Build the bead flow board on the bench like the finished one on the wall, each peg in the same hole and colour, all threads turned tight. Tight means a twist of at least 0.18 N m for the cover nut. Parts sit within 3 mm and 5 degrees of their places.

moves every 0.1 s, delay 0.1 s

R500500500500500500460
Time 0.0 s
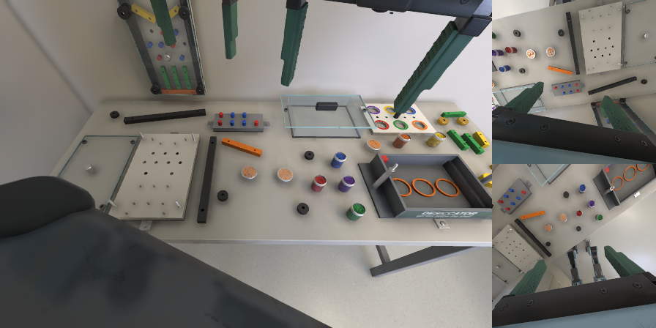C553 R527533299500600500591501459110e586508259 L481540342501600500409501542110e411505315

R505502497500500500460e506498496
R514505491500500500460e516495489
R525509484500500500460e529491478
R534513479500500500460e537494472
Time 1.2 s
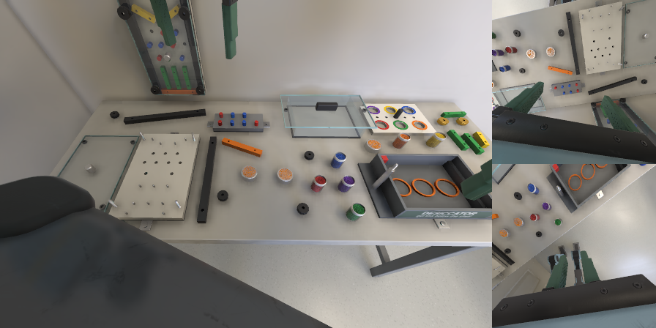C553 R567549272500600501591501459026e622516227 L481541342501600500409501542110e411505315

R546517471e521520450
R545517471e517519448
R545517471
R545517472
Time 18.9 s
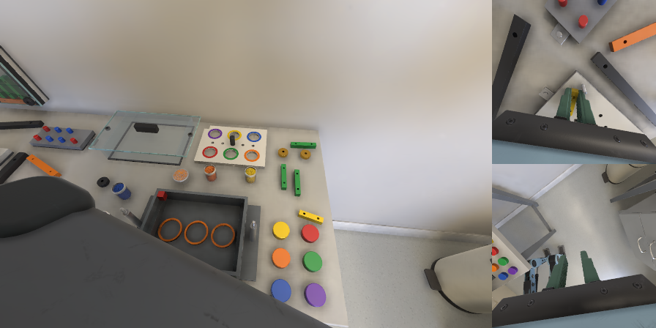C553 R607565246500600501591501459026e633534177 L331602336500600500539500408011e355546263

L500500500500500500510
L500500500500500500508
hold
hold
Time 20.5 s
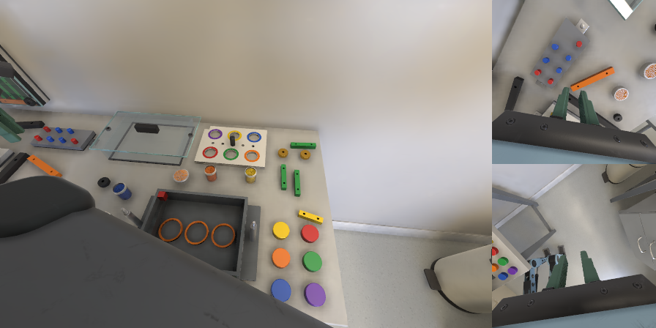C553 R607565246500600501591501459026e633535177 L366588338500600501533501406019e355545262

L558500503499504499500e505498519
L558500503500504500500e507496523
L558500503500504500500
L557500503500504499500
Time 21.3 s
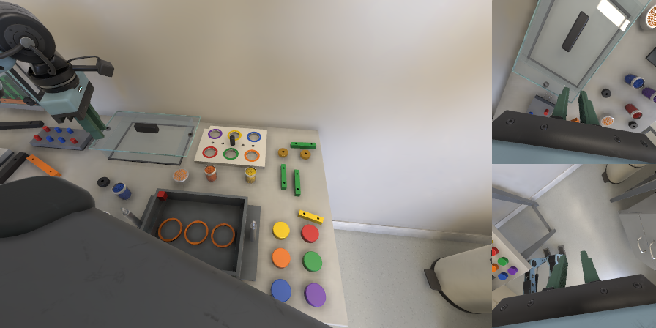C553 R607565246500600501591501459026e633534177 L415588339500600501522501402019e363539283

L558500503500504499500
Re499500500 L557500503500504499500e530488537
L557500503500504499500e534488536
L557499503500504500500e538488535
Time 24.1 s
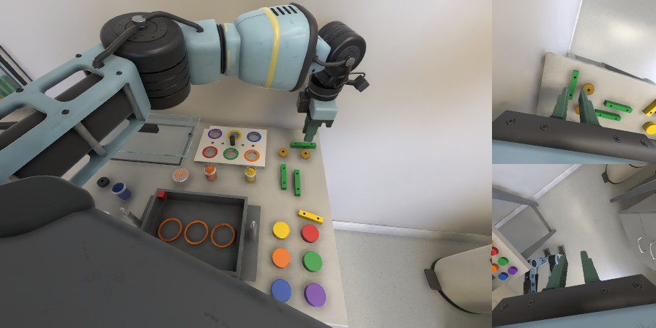C553 R607565246500600501591501459026e633535177 L541596344501600501494501400019e468536320

L499516502
L499521503
L500519502
L499516501
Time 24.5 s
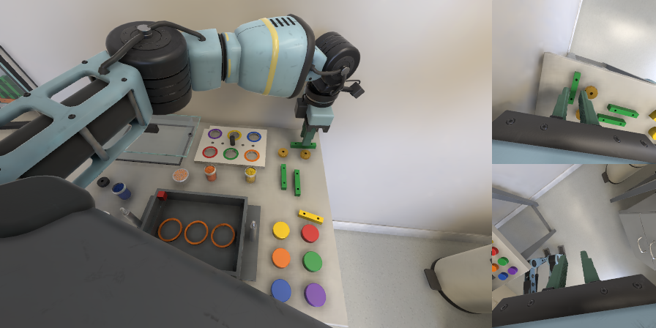C553 R607565246500600501591501459026e633535177 L541601345501600501494501400019e469539320

L499511500
L500506500
hold
hold
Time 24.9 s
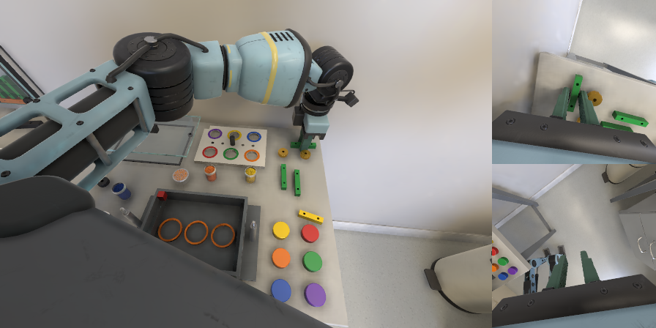C553 R607565246500600501591501459026e633535177 L541607345501600501494501400019e469541320

hold
L500500500500500500487
hold
hold
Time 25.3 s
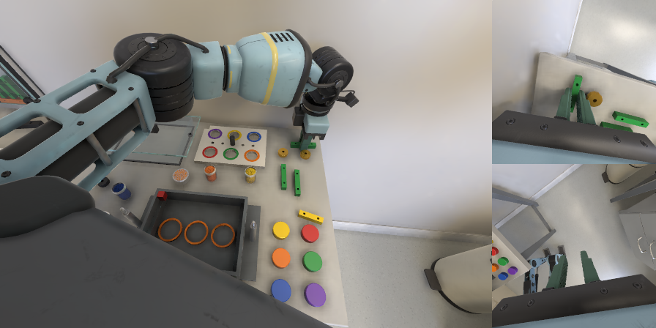C553 R607565246500600501591501459026e633535177 L541607345501600501494501400011e469541320

hold
L500495500
L500486500
L499474500500499500500
L498465500500498500500
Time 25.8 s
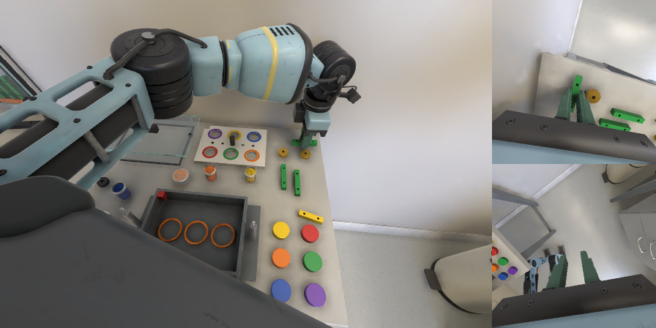C553 R607565246500600501591501459026e633535177 L541603345501600501494501400011e469540320

L488463499500496500500
L473468498500494500500
L458479498499492500500e454481511
L450490497499491500500e448486510
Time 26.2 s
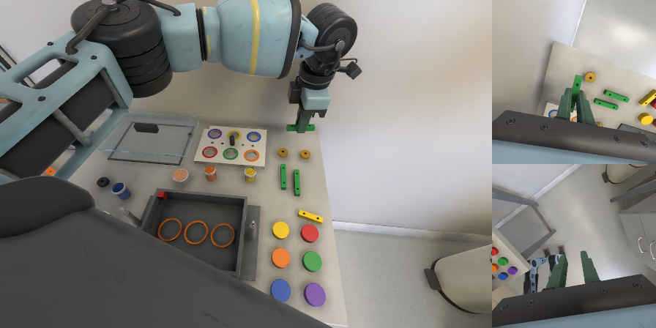C553 R607565246500600501591501459026e633535177 L533588345501600501501501400011e461532322

L448497497499491500500e448494508
L448500496499490501500
L449501496499490501500
L450500497500491500500
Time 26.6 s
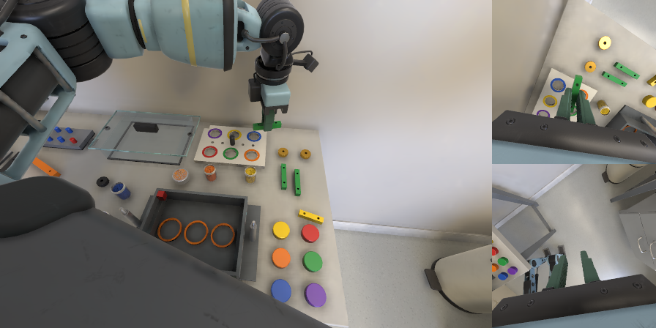C553 R607564245500600501591501459026e633534177 L511586343501600501516501401011e439528325

L453501497500492500500
L460501498499494500500
L469500498499496501500
L478500498500497501500
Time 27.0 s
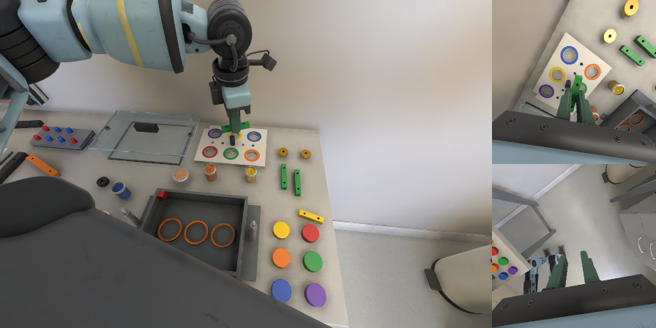C553 R607564245500600501591501459026e633534177 L494587342501600501525500403011e419528324

L486500499
L494500500500499500500
hold
hold
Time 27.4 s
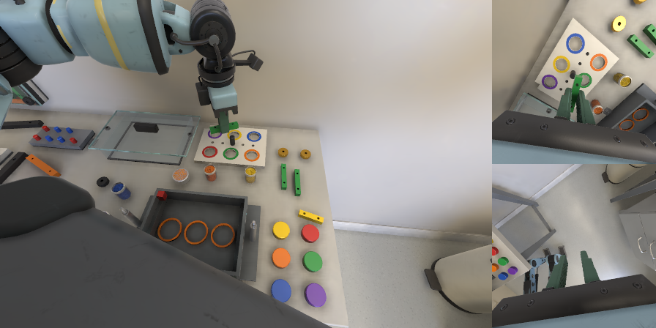C553 R607564245500600501591501459026e633534177 L487587342501600501528501404011e413529322

B497500505
B487498520
B476496537
B469495547
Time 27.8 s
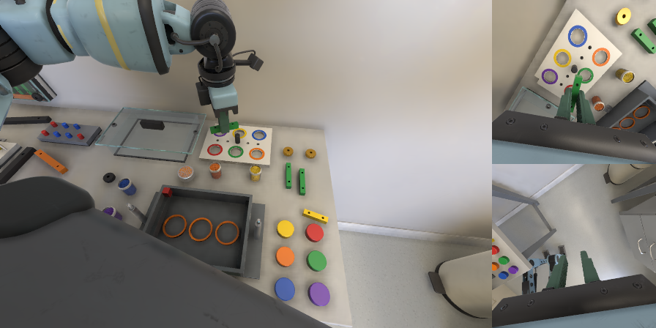C553 R607564245500600501591501459026e632534175 L487587342500600500528500404011e415528324

B471495544
B480497530
hold
hold
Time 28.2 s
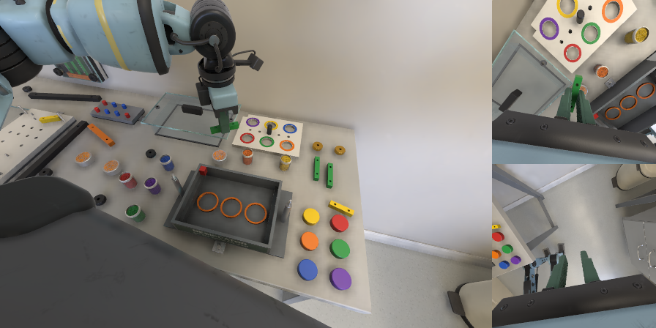C553 R607564245500600501591501459026e633535177 L488586342501600501528501404011e414529324

hold
hold
hold
hold
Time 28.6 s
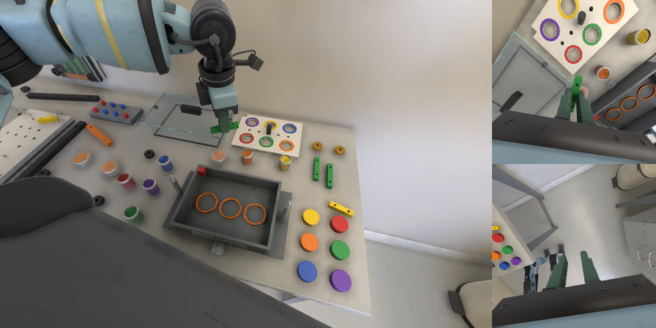C553 R607564245500600501591501459026e633534177 L487587342501600501528501404011e413529322

hold
L490500500500499500500
L478500498500497500500
L466500498500495500500
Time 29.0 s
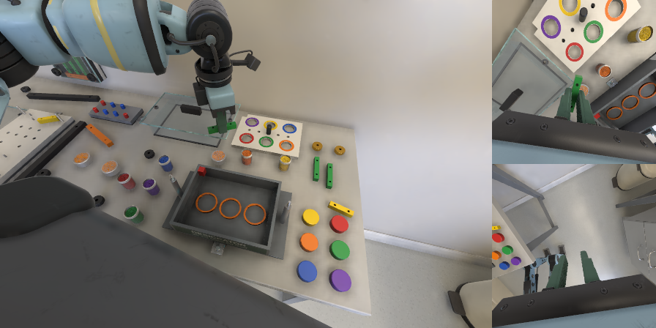C553 R607564245500600501591501459026e632534177 L484587342501600501529501404011e411529322

L457500497500494500500
L450500497500492500500
L447500496500491500500
L446500496499491500500
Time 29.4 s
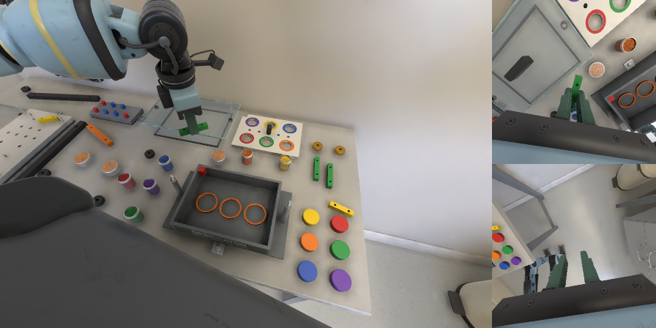C553 R607564245500600501591501459026e633534177 L466587341501600501539501408011e396531316

L445500497499491501500
L445500497500490501500
L446500496500490500500
L446500496500490500500
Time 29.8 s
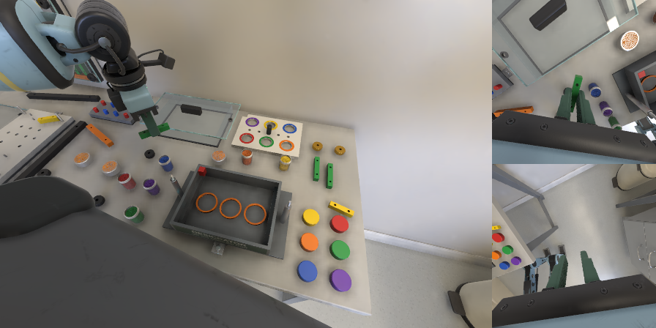C553 R607564245500600501591501459026e633534177 L445587340500600501550501413011e378535303

L446500496500489501500
L446500497500489501500
L445500497500489500500
L445500496500489500500
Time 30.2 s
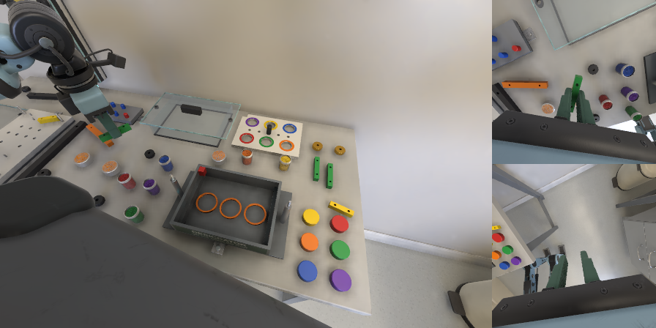C553 R607564245500600501591501459026e633534177 L419587338500600501565501424011e365539287

Re501500500 L446500496500489500500e485511467
L446500497499489501500e489511470
L446500497500489501500e491510473
L446500497500489501500e492508474
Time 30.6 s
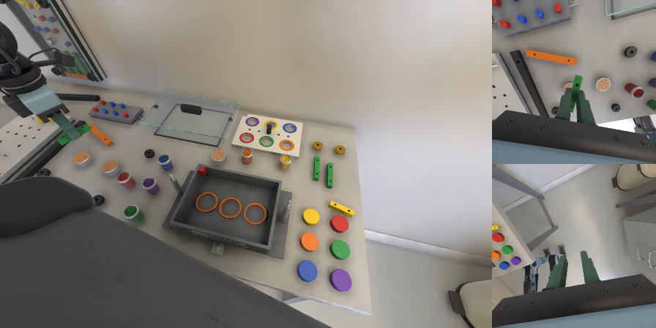C553 R607564245500600501591501459026e633534177 L395587337500600501576500435011e358543272

L445501496500489500500e494508477
L445500496500489500500
L446500497500490501500
L446500497500490501500
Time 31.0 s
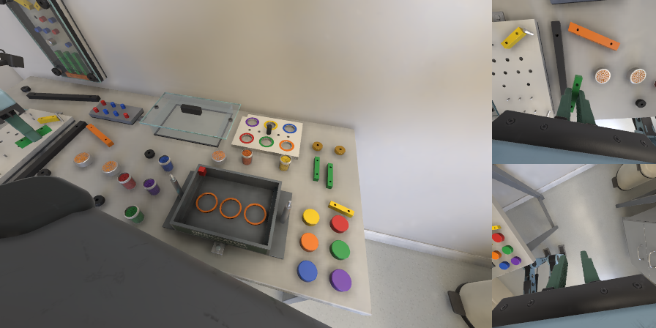C553 R607564245500600501591501459026e633534177 L372587335501600501586500449011e355546262

L446500497500490500500e499504492
L446500496500490500500
L446500496500491501500
L446502496500492501500
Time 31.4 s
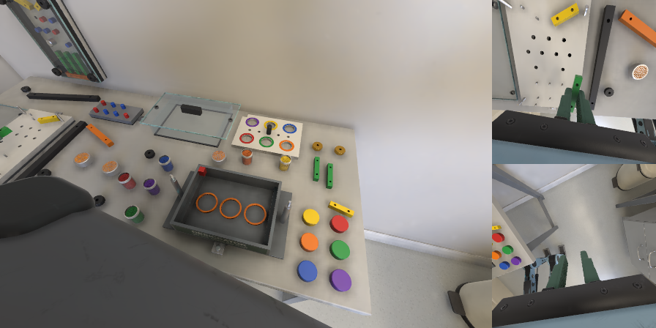C553 R607564245500600501591501459026e633534177 L349587334501600500592499462011e354547259

L449505497500492501500e501498507
L460514498500493501500e501500507
L472522499500495501500e502502503
L486522500500497501500
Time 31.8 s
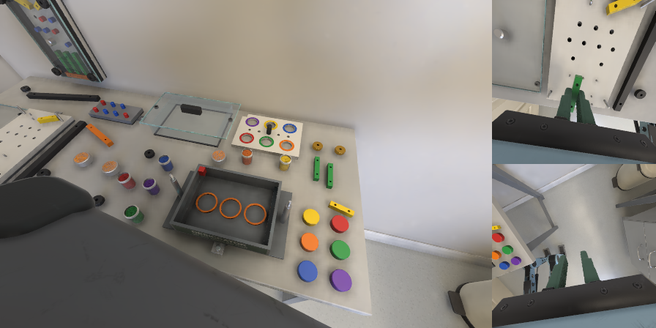C553 R607564245500600501591501459026e633534177 L331590332501600500596499471011e354545260

L496518501
L500511500
hold
hold
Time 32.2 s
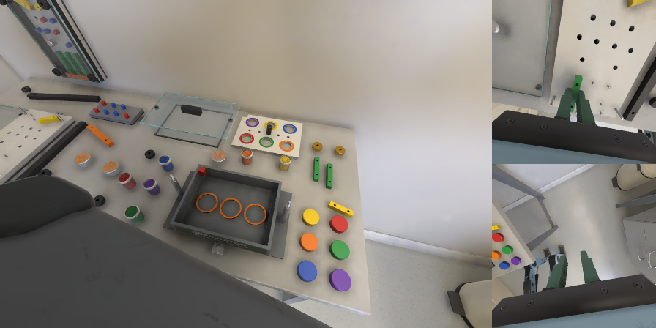C553 R607565246500600501591501459026e633534177 L327598333500600500597500474011e355547261

hold
hold
hold
L501500501
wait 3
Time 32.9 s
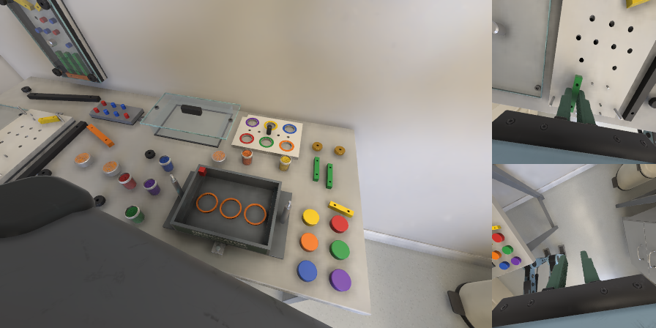C553 R607565246500600501591501459026e633534177 L327598333500600500597500474011e355547261

hold
L500502500501500500500
L500504499
L500505499
L500505500
L500506500
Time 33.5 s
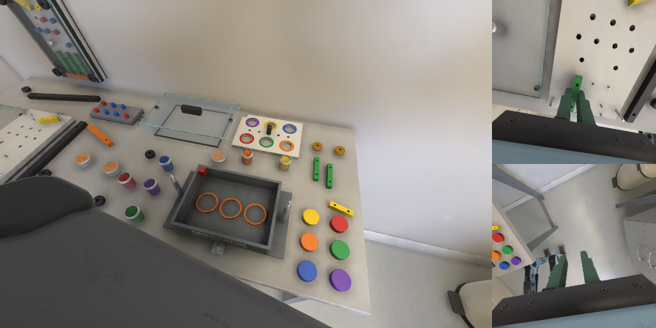C553 R607565246500600501591501459026e633534177 L327600333500600501597500474011e354547260

L500506500
L500506500
L500504500
hold
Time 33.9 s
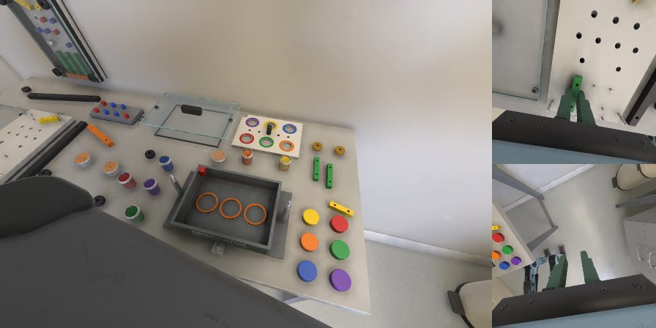C553 R607565246500600501591501459026e633534177 L327602333500600501597500474011e354547260

hold
L500500500500500500515
hold
hold
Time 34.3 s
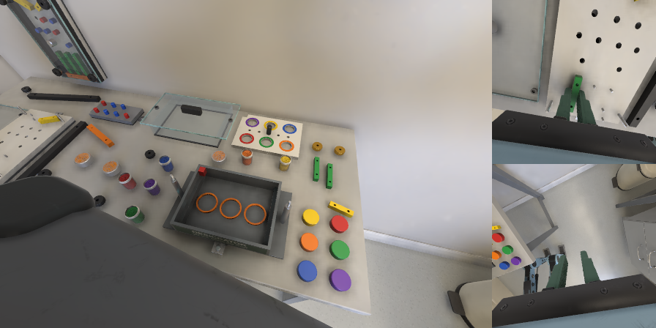C553 R607565246500600501591501459026e633534177 L327603333500600501597500474019e354547260

hold
L500499500
L500491500
L501481501
L507472502e500500502
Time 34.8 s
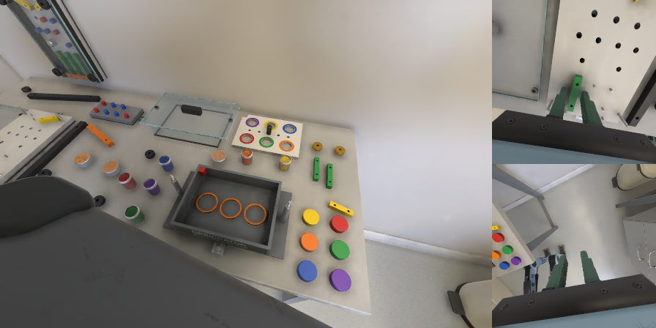C553 R607565246500600501591501459026e633534177 L327601333500600501597500474026e354547260

L517468504
L531474507
L543485510
L550494511
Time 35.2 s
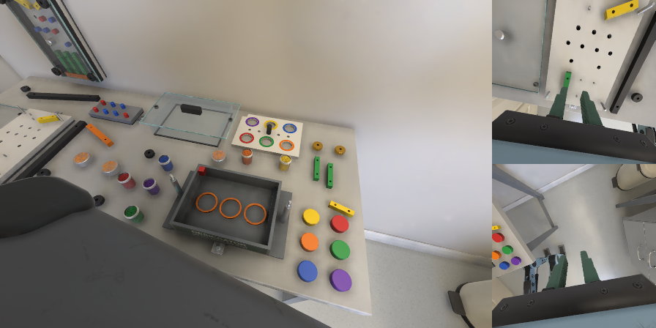C553 R607564245500600501591501459026e633534177 L334589334500600501597501474026e354545260

L552499511e502502506
L551502511
L548504511
L539511508
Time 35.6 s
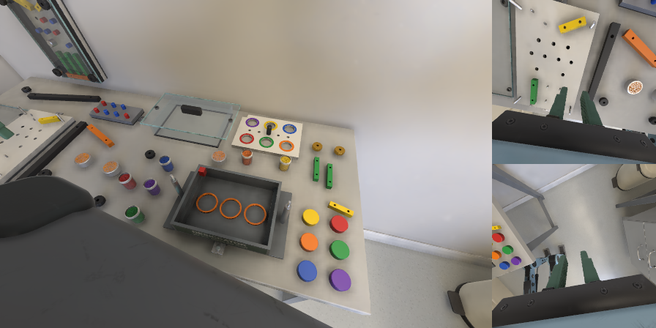C553 R607565246500600501591501459026e633534177 L353588338499600501597501474026e355546263

L528516506
L514518503
L505516501
L501510500
